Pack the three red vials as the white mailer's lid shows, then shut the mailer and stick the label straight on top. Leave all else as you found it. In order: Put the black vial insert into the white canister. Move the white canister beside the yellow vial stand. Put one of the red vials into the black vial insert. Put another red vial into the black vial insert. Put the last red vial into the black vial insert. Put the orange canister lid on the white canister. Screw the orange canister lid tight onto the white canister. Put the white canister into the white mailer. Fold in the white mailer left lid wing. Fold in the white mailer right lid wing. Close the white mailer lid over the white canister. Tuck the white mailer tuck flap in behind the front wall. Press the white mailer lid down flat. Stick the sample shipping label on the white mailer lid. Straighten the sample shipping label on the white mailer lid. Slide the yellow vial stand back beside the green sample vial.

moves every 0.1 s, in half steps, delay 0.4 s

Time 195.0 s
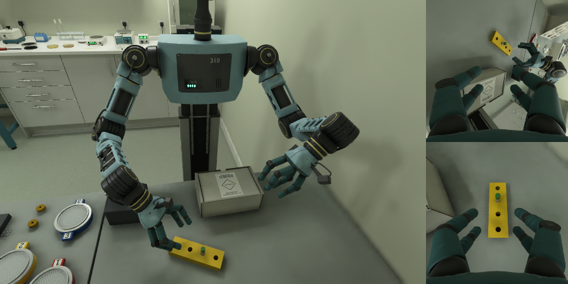C537 R480650335564574481472500404061t518461631i519538631m481538631r481462632e410616413 L544616354436575481429433479050t518533631i519467631m481467631r481533631e581613431

R500518502
R500508502
hold
Rt500506500i500494500m500494500r500505500
Rt500512500i500488500m500488500r500511500
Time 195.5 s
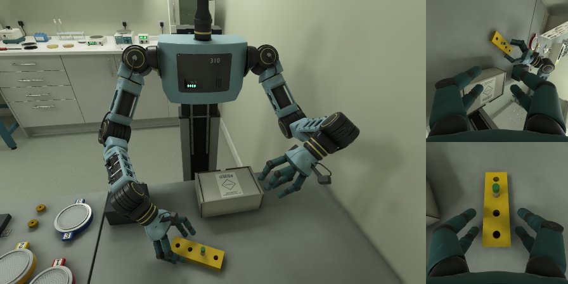C537 R482661333564574481471500404067t518458631i519542631m481542631r481459631e414618414 L544616354436574481429433479050t518533631i519467631m481467631r481533631e581613431

Rr500511500
Rt500504499i500493499m500494499r500506499
Rt500503500i500496500m500497500r500504500
Rt500504499i500493499m500492498r500508498
Rt500511498i500485497m500483496r500517496
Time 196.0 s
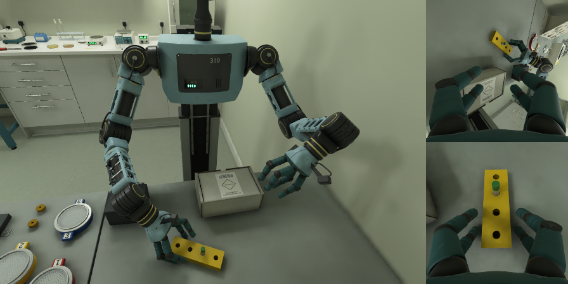C537 R482663333564574481471500404058t518463631i519537631m481537631r481462632e414618414 L544616354436574481429433479050t518533631i519467631m481467631r481533631e581613431

Rt500515496i500477493m500474492r500526492
Rt500497501i500504501m500499500r500502500
hold
Ri500515504
Rm500497500r500503500
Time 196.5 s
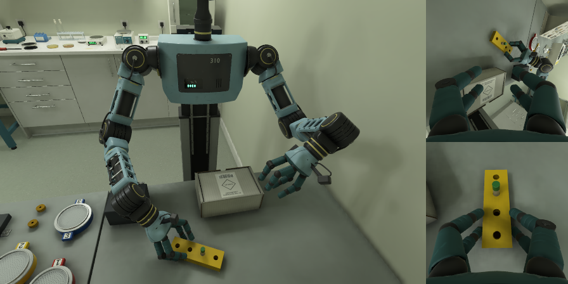C537 R482663333564574481471500404035t518473630i519525630m481531631r481469631e414618414 L544616354436574481429433479050t518533631i519467631m481467631r481533631e581613431

Rr500504500
Rm500496500
Rr500505500
R500498504500496500500m500495500
R500498504500492500500
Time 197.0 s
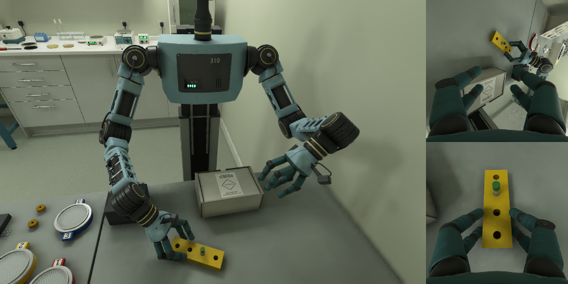C537 R482663333564574481471500404041t518471631i519528631m481532631r481468631e414618414 L544616354436574481429433479050t518533631i519467631m481467631r481533631e581613431

R498498508500484500500r500505499
R498498510500474500500m500494499r500506499
R496498512500468500500
R496498514500464500500
R496498514500462500500m500493499
R498498514500462500500r500507498
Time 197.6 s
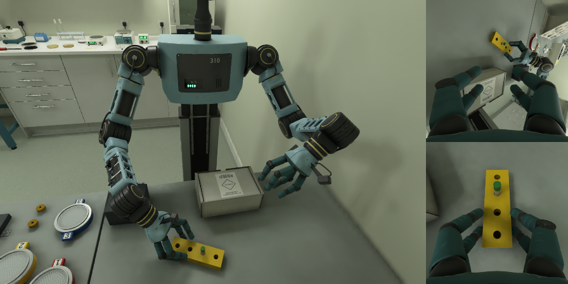C537 R482662334565574484476500403042t518471631i519529631m481532632r481469632e414618413 L544616354436574481429433479050t518533631i519467631m481467631r481533631e581613431

R498498514500462500500
R498498514500462500500m500492499
R498498514500466500500
R498498512500472500500
R498498508500482500500m500491499r500508499
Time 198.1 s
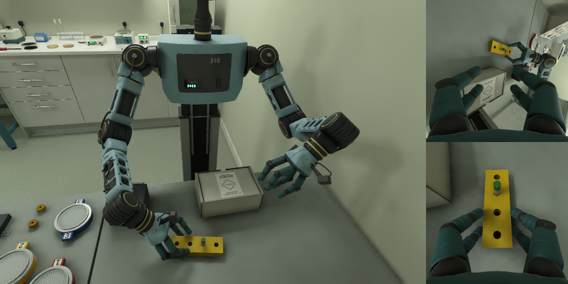C537 R481662337567574501502500400043t518471631i519529631m481531631r481469631e416615408 L544616354436574481429433479050t518533631i519467631m481467631r481533631e581613431

hold
R498498504m500491498
Rm500491498
Rr500509498
Rm500491498
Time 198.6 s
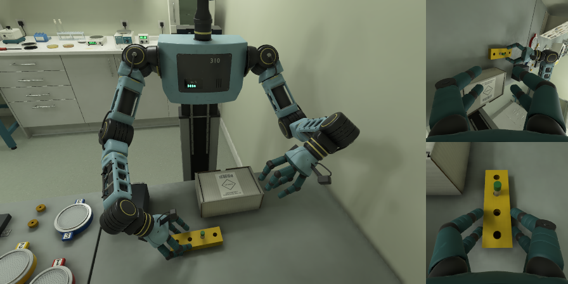C537 R481662339566574514522500402043t518471631i519529631m481531632r481469631e420611403 L544616354436574481429433479050t518533631i519467631m481467631r481533631e581613431

Rr500510498
Rm500490498
Rt500496501i500504500m500494499r500506499
Rt500486501i500514500m500505500r500495500
Rt500487500i500513500m500507500r500493500
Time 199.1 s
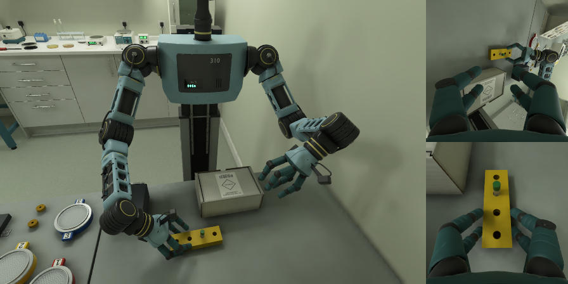C537 R481662339565574515523500403043t518471631i519529631m481531631r481469631e420611403 L544616354436574481429433479050t518533631i519467631m481467631r481533631e581613431

Rm500509500r500492500
Rm500509500r500492500
Rr500494500
hold
R498490502m500502500
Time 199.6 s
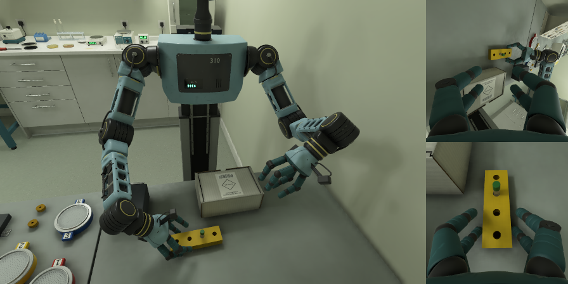C537 R481662339565574515523500403065t518459632i519540631m481535631r481465631e420611403 L544616354436574481429433479050t518533631i519467631m481467631r481533631e581613431

R498478502
R496456502r500499500
R492438502
R486422504500504500500
R480414506500510498500
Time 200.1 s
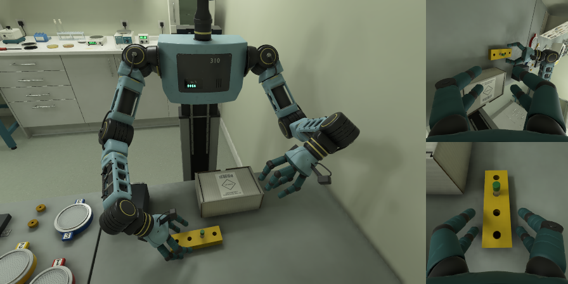C537 R481662339565574515523500403069t518457631i519543631m481542631r481458631e420611403 L544616354436574481429433479050t518533631i519467631m481467631r481533631e581613431

R468410512500520496500
R458408518502530494500
R450406524502538494500
R448408526502540494500e424500546
R456422524500536494500
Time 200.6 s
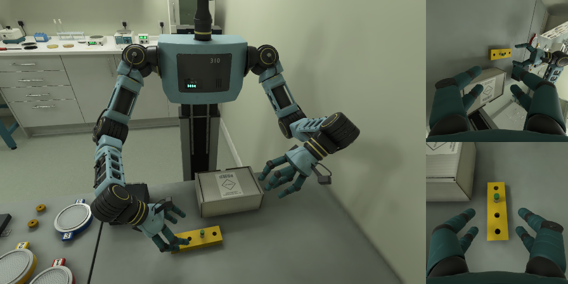C537 R479648339566574512519499402069t518457631i519543631m481543631r481457631e416610404 L544616354436574481429433479050t518533631i519467631m481467631r481533631e581613431

R466438520500528494500
R480462512502518496500
R490480506
hold
hold
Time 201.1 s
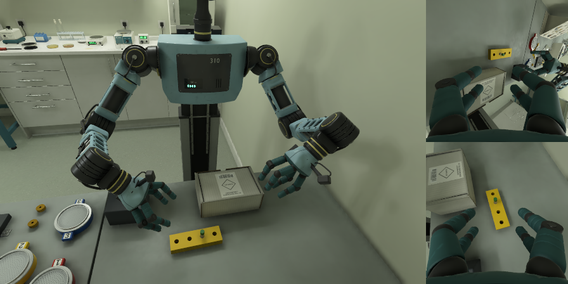C537 R469631343569572495494499400069t518457631i519543631m481543631r481457631e401611412 L544616354436574481429433479050t518533631i519467631m481467631r481533631e581613431

hold
hold
hold
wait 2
R500498504
hold
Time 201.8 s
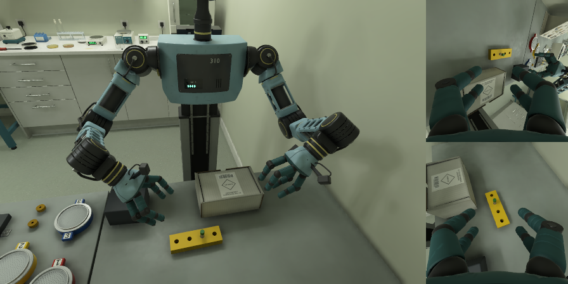C537 R467627344570571492488500401069t518457631i519543631m481543631r481457631e398610415 L544616354436574481429433479050t518533631i519467631m481467631r481533631e581613431

hold
R500498502
hold
hold
hold
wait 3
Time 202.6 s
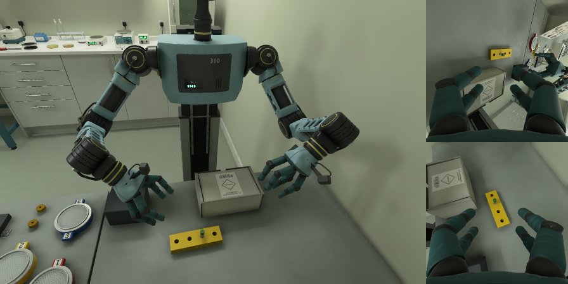C537 R467627344570571492488500401069t518457631i519543631m481543631r481457631e398610415 L544616354436574481429433479050t518533631i519467631m481467631r481533631e581613431

hold
hold
hold
hold
hold
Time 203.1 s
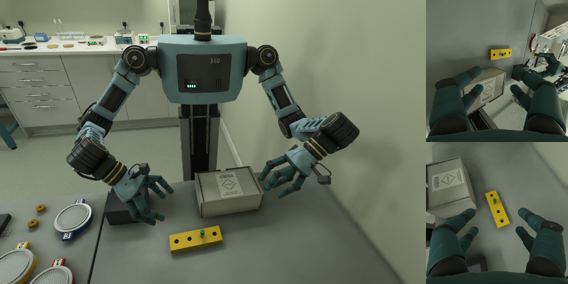C537 R467627344570571492488500401069t518457631i519543631m481543631r481457631e398610415 L544616354436574481429433479050t518533631i519467631m481467631r481533631e581613431

done
